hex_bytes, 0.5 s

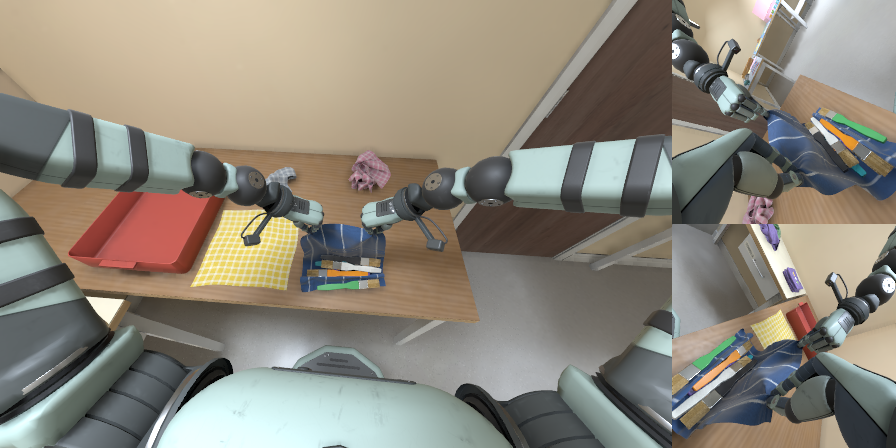R 87 451 293, 1 98 20, -100 0 6, 0, tips 13 32 105, 15 42 105, 5 38 52, -8 36 47. L -59 458 304, 2 98 20, -100 2 -1, 0, tips 14 -30 105, 15 -42 105, 5 -38 53, -9 -37 47. Base. Head 5 55. Camera 640, 0 82 57, 100 0 0

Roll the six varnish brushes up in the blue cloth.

6E47FA91C7FF88A816FF18008008008008008008008008008008008006C77E3904801887819FF4800800800800800800800800800800800800800800800800800
